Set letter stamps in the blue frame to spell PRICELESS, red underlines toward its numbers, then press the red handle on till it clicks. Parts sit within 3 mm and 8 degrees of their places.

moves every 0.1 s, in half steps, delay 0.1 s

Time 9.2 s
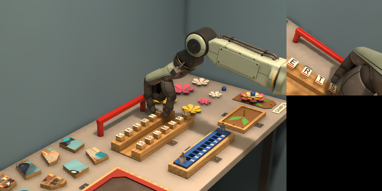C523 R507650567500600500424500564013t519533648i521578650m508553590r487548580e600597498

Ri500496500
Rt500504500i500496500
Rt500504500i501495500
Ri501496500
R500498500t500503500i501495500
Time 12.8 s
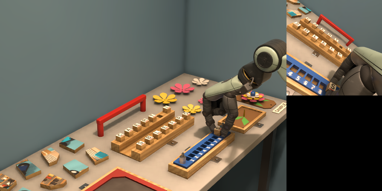C523 R546649539501600500424500564006t519538648i521573650m508554576r487551568e637605468

Rt500499500i500501500
Rt500497500i499503500
Rt500497500i499503500
Ri499504500m500499503r500499503
R500498498m500497505r500498507
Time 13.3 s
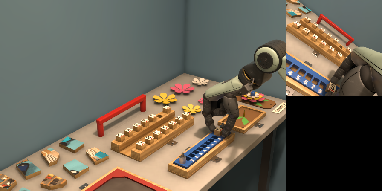C523 R547649539500600500424500564011t519535648i521576650m508554576r487551568e637605468

R500488498i500502500m500499509r500497508
R496474500i500501500m500500506r500498508
R484466496m500500504
R469468489t500499501m500500503r500500503
R447478483
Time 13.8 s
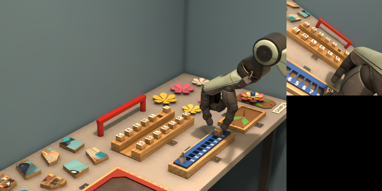C523 R544643538500600500424500564012t519534648i521579650m508552585r487548578e636605469

R428488477m500500503r500500501
R416496472m499500503
R411500469m499501502
R411500469
R411498469m500501501
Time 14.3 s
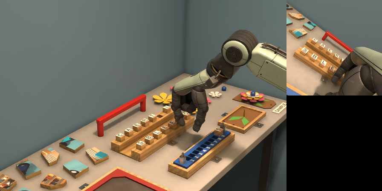C523 R523641531501600500424501565013t519533649i521579650m508552589r487548580e625605477

R411498469
R413500469
R420504472
R430510475
R449520483
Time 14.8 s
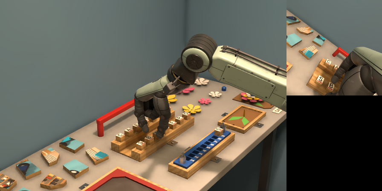C523 R499642523501600500424501565013t519533649i521579650m508553590r487548580e607602481

R471528489
R488532495
R498528500
R502516502
hold
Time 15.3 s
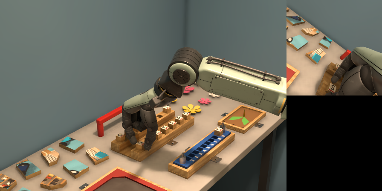C523 R493649520501600500424501564013t519533649i521579650m508553590r487548580e601600481

R500500500
hold
Rt500503500i500498500
R500502500t500507500i500495500
hold
Rt500506500i500495500
Rt500506500i501495500
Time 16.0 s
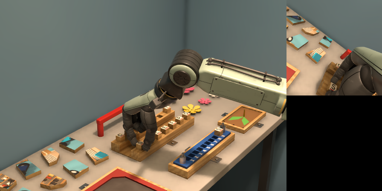C523 R493650520500600500424500564006t519539649i521575650m508553590r487548580e602600481

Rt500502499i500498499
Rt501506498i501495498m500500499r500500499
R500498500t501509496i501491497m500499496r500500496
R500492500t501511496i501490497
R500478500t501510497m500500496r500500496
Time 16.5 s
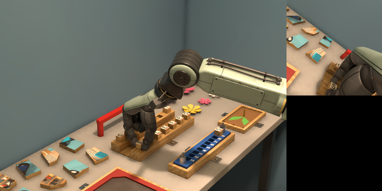C523 R493650520500600500424500564003t519541649i521573650m508553588r487548578e602600481

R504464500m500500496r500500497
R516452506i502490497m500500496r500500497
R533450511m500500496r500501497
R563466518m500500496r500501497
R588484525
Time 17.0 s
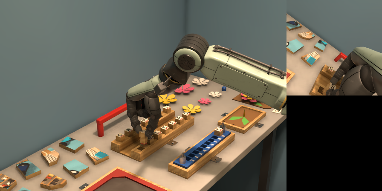C523 R497639522500600500424500564002t519541648i522572650m508552582r487549573e604601481

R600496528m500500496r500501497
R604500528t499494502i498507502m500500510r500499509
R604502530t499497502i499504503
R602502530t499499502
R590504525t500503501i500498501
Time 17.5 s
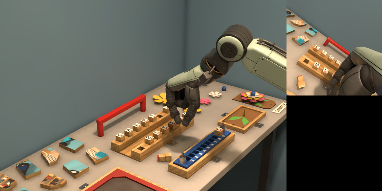C523 R524637529500600500423500564000t519545648i522570650m508552587r487548577e624605477

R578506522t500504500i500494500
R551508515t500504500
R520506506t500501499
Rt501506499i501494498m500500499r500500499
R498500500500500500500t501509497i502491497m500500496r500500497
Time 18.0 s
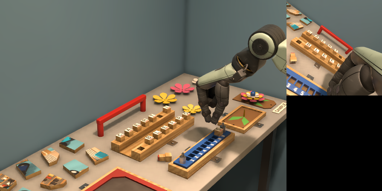C523 R541638534500600500423500564000t519548649i522565651m508552589r487548580e634605471

R490500495500510500500t501506498i501495498m500500497
R479502486500522500500t500496499i499504499m500499500r500500499
R464504478500528500500t500487500i498513500m500500503r500500502
R454504473500532500500t500485501i498513500r500500503
R449506471500532500500
